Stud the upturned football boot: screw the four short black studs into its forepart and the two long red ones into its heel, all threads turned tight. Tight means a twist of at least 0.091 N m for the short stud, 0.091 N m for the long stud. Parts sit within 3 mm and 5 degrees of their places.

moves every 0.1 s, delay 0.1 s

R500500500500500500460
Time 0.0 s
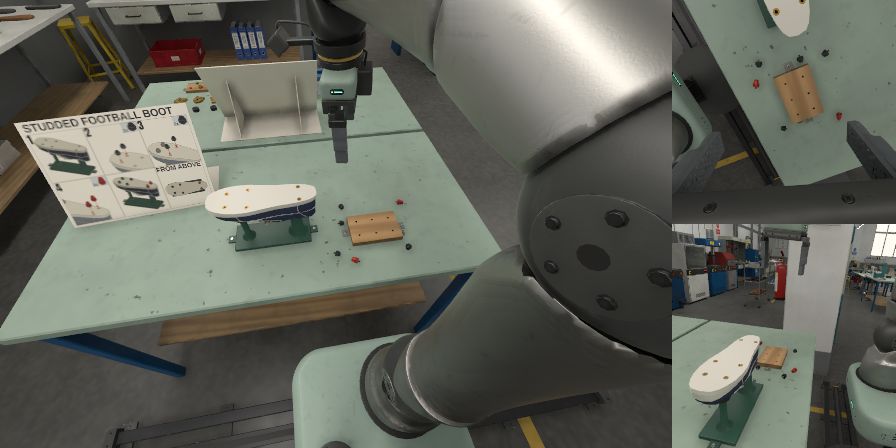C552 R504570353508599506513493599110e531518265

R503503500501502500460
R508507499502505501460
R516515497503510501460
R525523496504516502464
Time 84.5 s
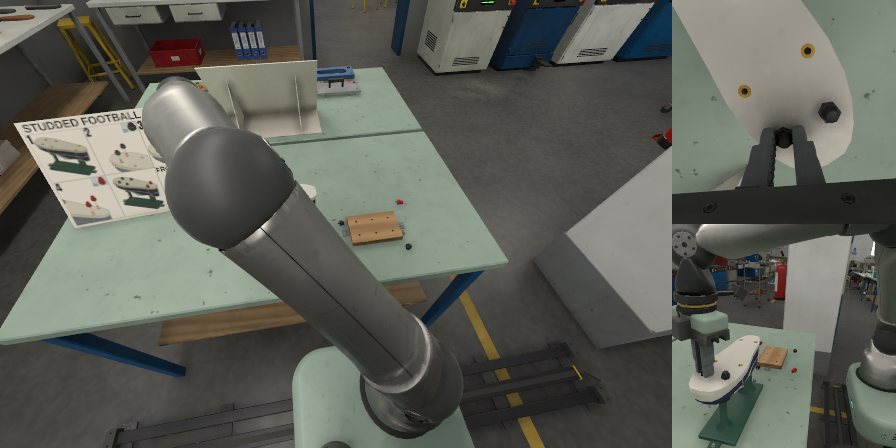C552 R430616364500600500468500405015e478539289

hold
R500500500500501500511
hold
R500499500
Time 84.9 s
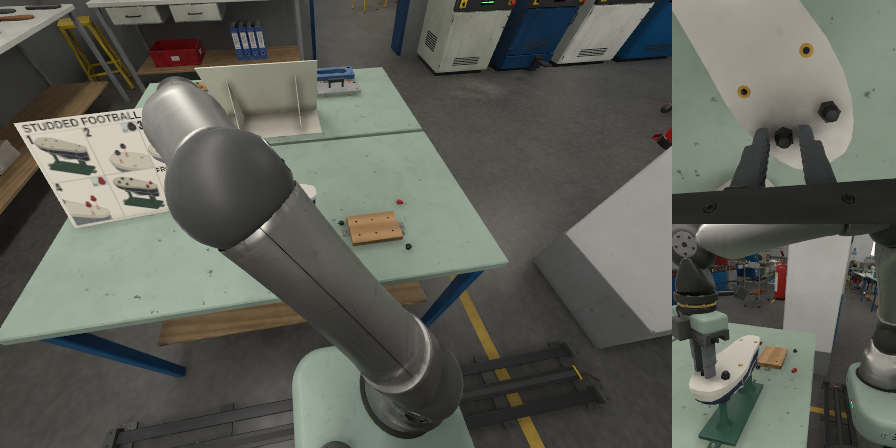C552 R430616364500600500467500405026e478539289

R500495500
R501489500
R506484500501499501500
R514481499502496501500
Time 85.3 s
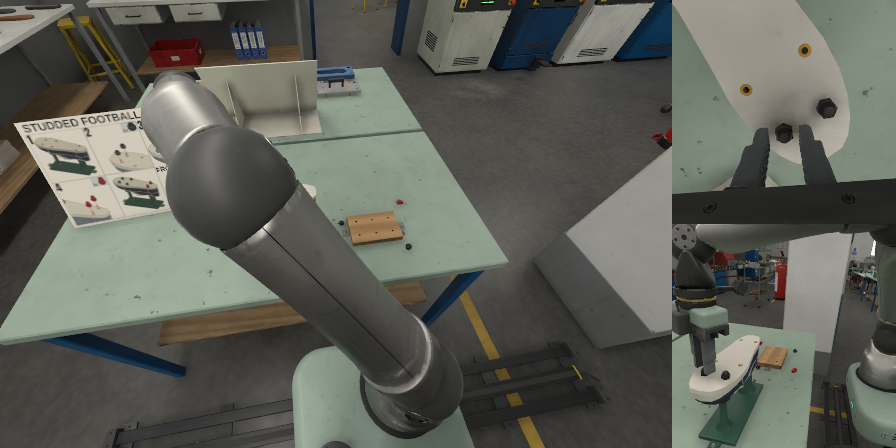C552 R432612364499600501468500405026e480538288

R525481497504492501500
R536484495506489502500
R546488494508486503500
R553493493509484502500
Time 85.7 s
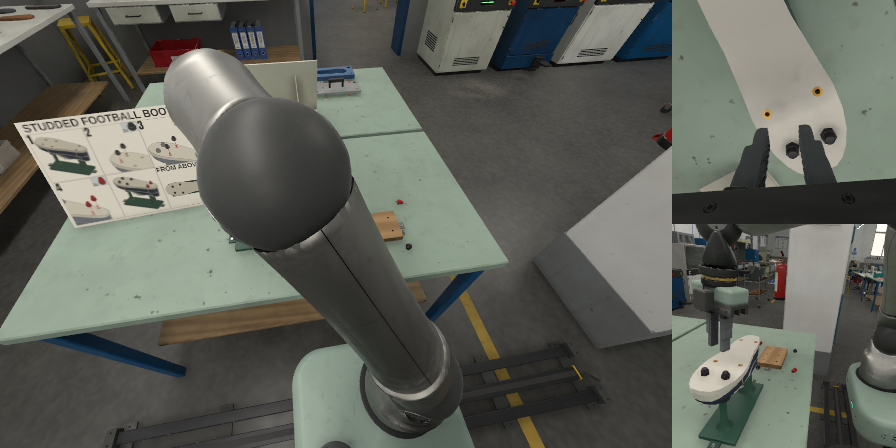C552 R446605362495599509483508402026e495527281

R555495493510483501500
R555496493510483501500
R555497493509483500500
R555499493509484499500
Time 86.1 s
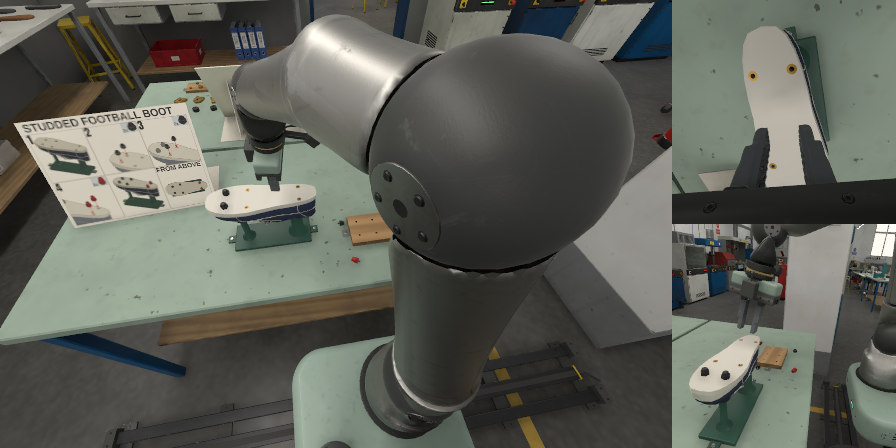C552 R471604359489597522509523403026e522519273

R553505493508484498500
R551512493505484496500e548501490
R549520494502484493500e534503494
R547526495500484491500e522503497
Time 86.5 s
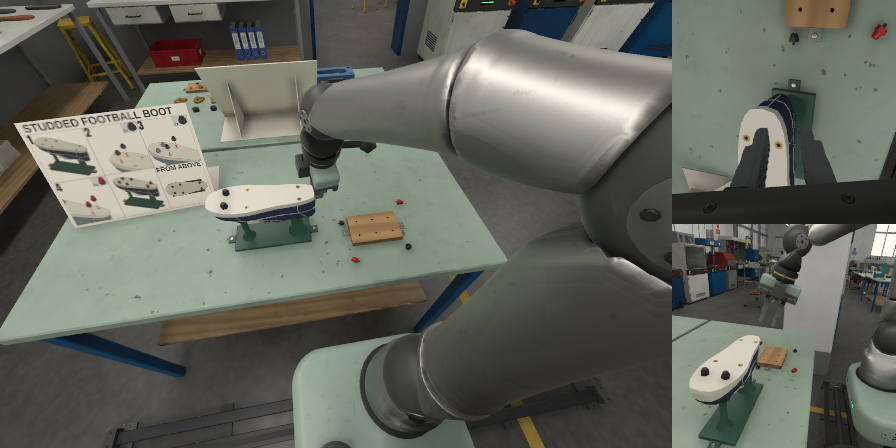C552 R493609356488596527534530411026e544519268

R547529495499485491500e514502498
R546530494498485491500
R546531494498484491500
R546531494498484491500
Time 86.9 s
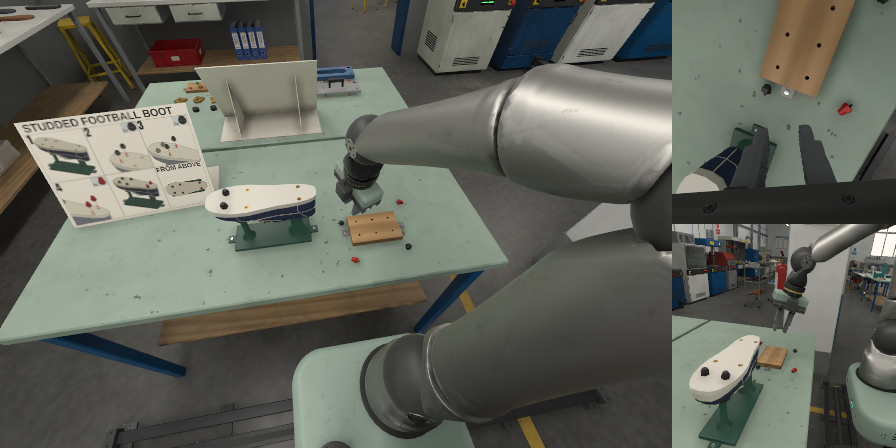C552 R514622353495597523558522421026e549520268

R547531494498484491500e500500506
R546531494497484492500e497500509
R543529495497485492500e493500512
R540527495497485492500e505502514
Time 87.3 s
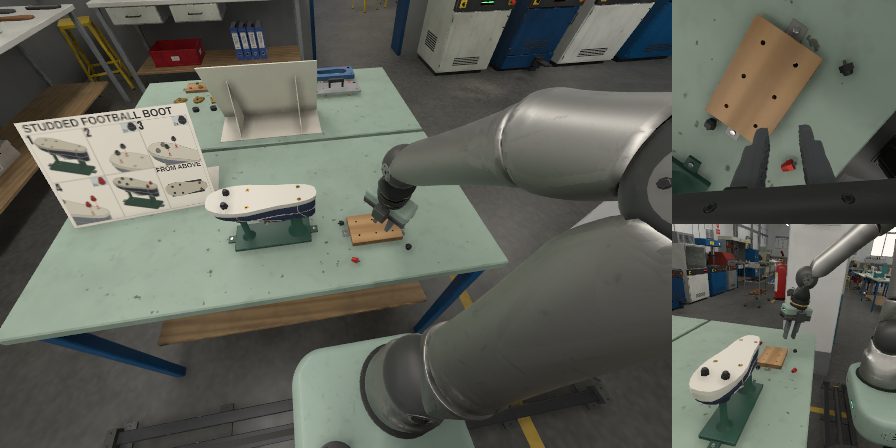C552 R534636350502598519577511437026e548520271

R538525496497486493500e519505516
R535524496497488494500
R527519497498491496500
R519512498499494497500
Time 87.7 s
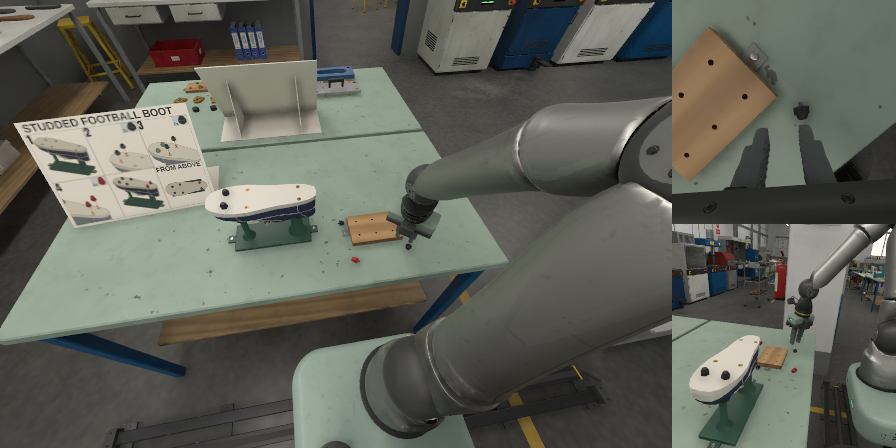C552 R549646349506599516588502453026e557523278

R510506499500497498500
R503502500500499499500
hold
hold
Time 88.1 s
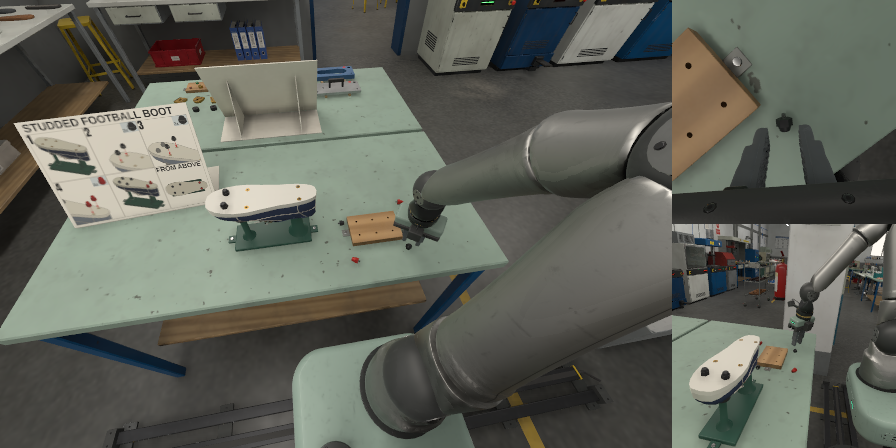C552 R551648348508599515589500455026e559524279

R499503500
R499508500
R500515499
R500519499500499500500
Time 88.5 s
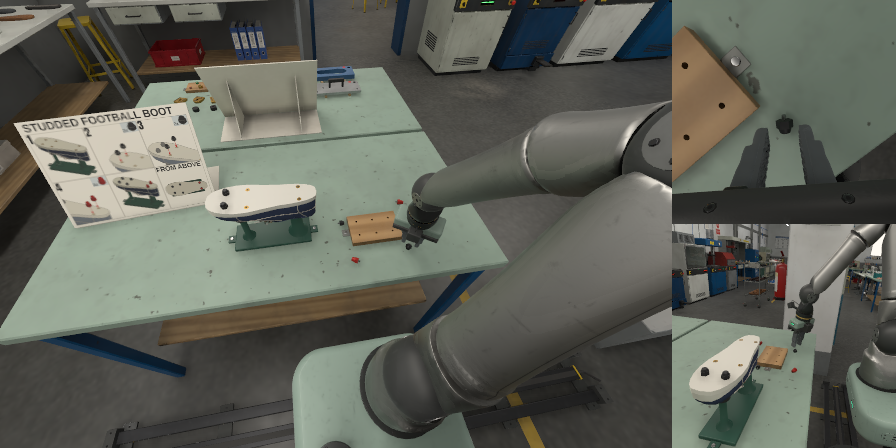C552 R551651348508599515589500455026e560525282

R500517500
R500513500
R500509500
R500505500
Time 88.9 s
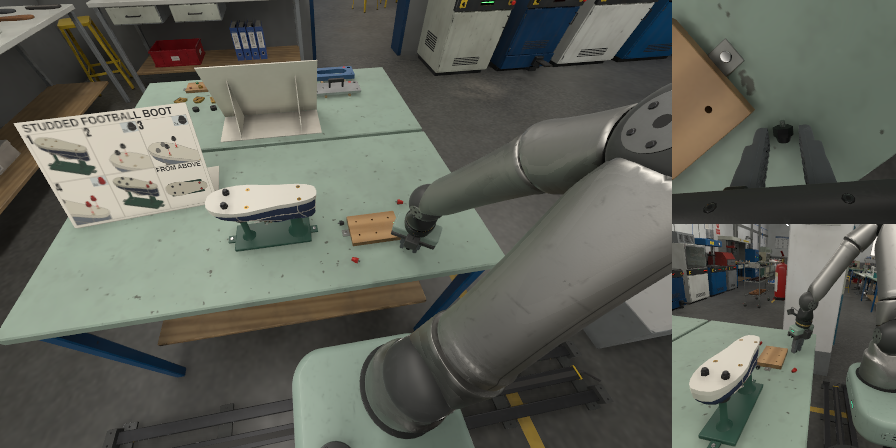C552 R551657348507599515590500456026e563527287

hold
hold
hold
R500500500500500499474
hold
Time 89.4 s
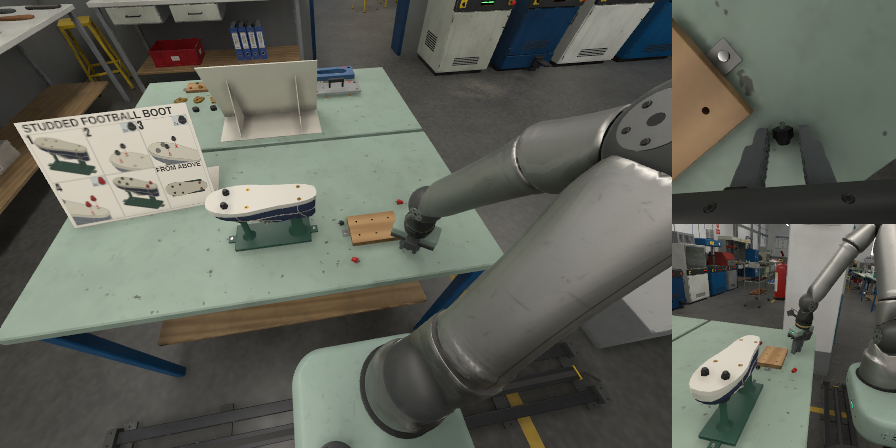C552 R551658348508598515590500456024e563527288

R500500500500500500500
hold
hold
hold
R500495500
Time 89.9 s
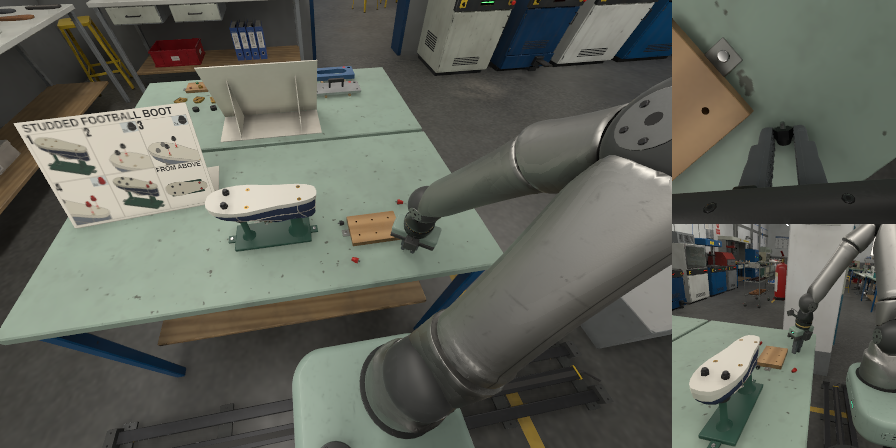C552 R551658348508598515590500456017e563527288

R499488500500499500500
R496480500500496500500
R491474502500491499500
R483468504500481499500
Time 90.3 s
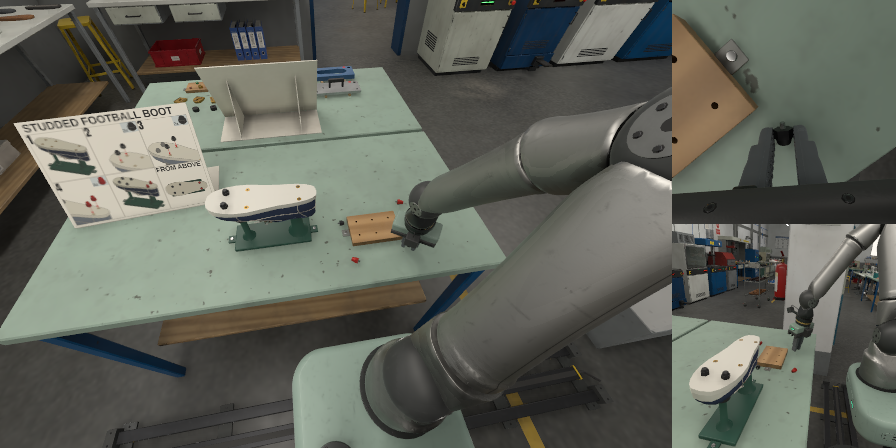C552 R550651348508598516592499460017e559524280

R474465505500472498500
R466466506500463497500
R460467508501456496500e527508491
R458468509502454495500e534512500
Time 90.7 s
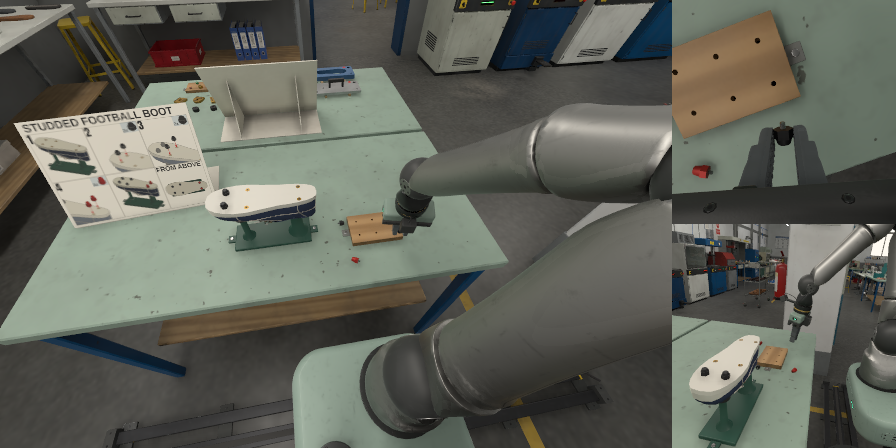C552 R538636351504598519600495506017e563524272

R456468509503453494500e533513508
R455468509504452494500e527514515
R456468508505453493500e521513520
R456468508505454493500e515512525
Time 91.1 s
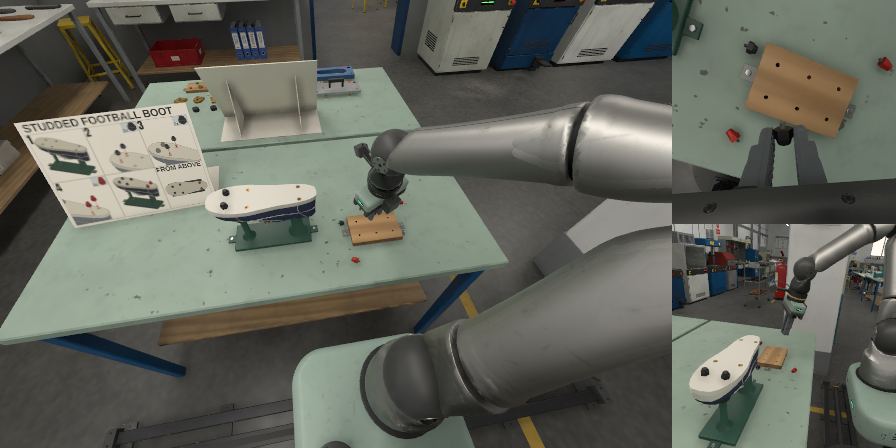C552 R518622355497597524570485570017e575530278

R456468509506454492500e508511529
R458470509508455491500e503509529
R458473508510457491500e498507528
R460479508513460490500e492503522
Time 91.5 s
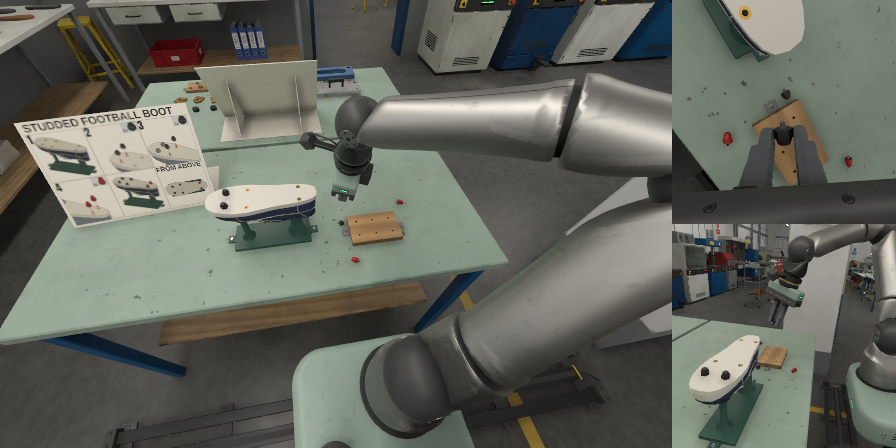C552 R499608358491595530507470595017e577534291

R461486508516464489500e487498515
R463494507520469489500e481493506
R465500507523473489500e476487497
R467503506525476488500e468483490
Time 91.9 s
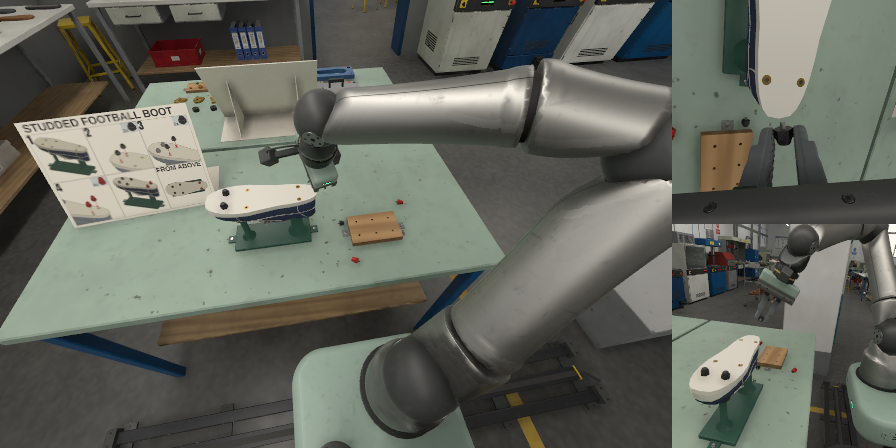C552 R483603362487586548454451574017e568531294

R467504506526477486500e459479484
R467504505526479484500e447478477
R468504505524481483500e437479470
R475504504519486486500e441484469
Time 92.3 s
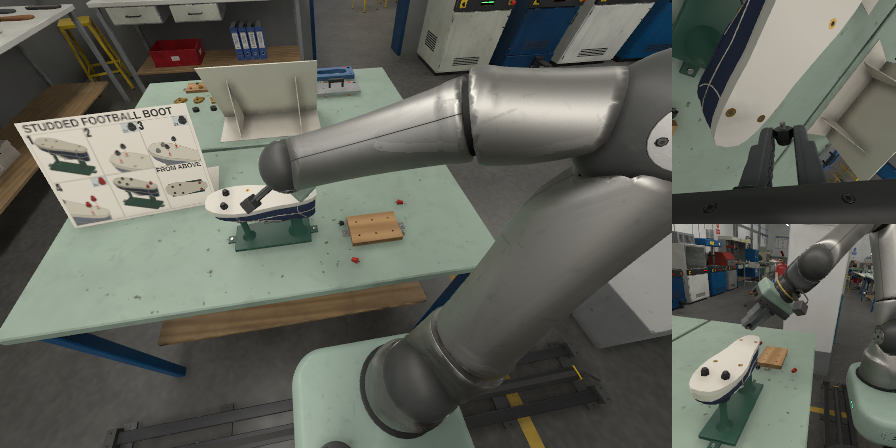C552 R468605365484566573423445532017e545522285

R484503503514492490500e447490466
R488501503511494492500e441494453
R487500502510494492500e436500448
R487501503511494490500e442507460
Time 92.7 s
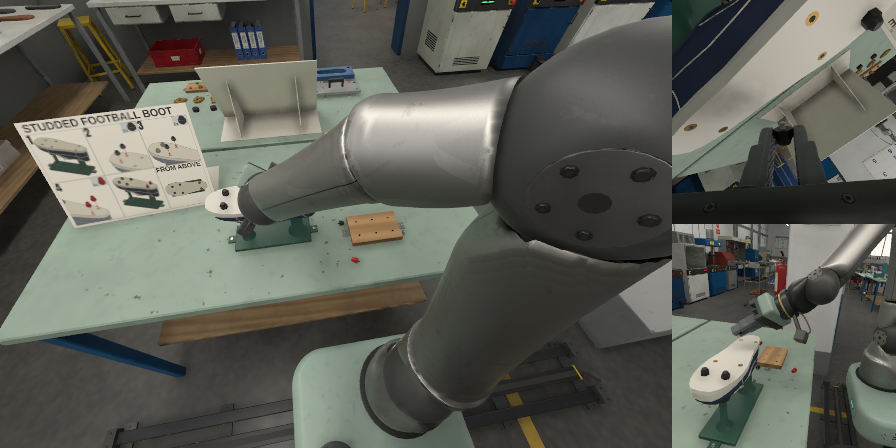C552 R459605366482551584410456508017e519519266

R480503505517492485500e437515470
R472504506523491480500e428523475
R469505505523492479500e432528479
R475504504519493482500e444529483
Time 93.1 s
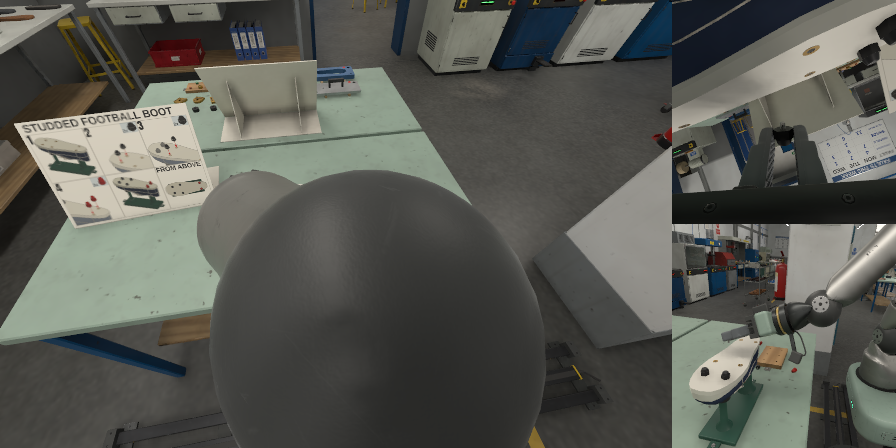C552 R450607368483532593403479489017e490529255

R482502503514495487500e461523488
R488501501509498492500
R495501501505499496500
hold
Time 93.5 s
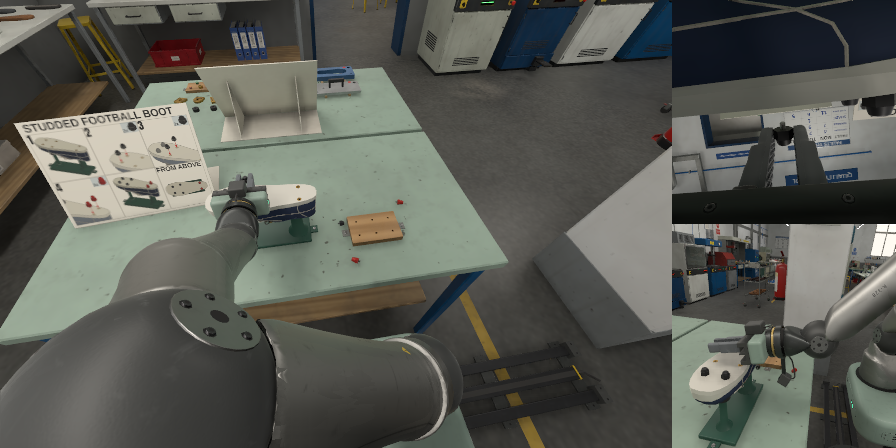C552 R443608369482517597402500481017e478536251

hold
hold
R500502500
R500506499
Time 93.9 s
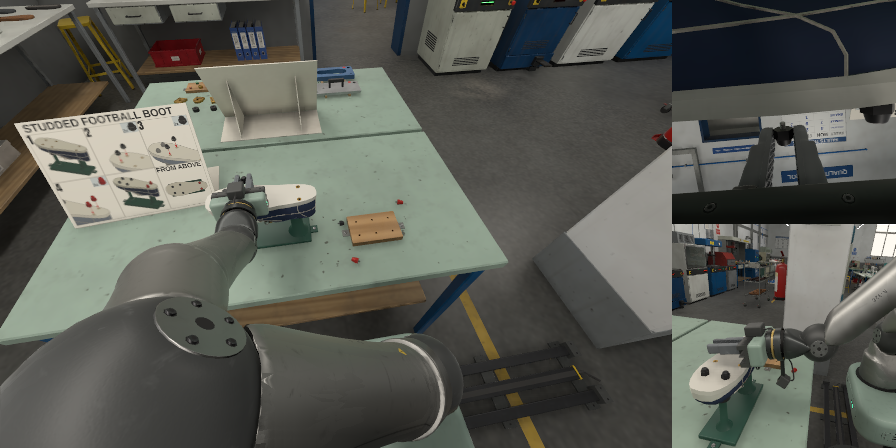C552 R443608369481517597402500481017e477536251

R500510499499501500500
R500511499
R499510499
R499507500
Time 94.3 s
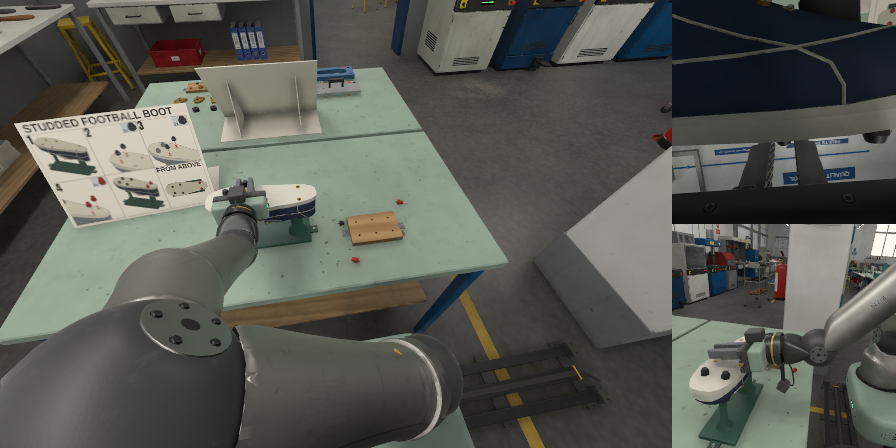C552 R443612369482518597402500482017e474538251

R500505500
R500504500
hold
R500501500
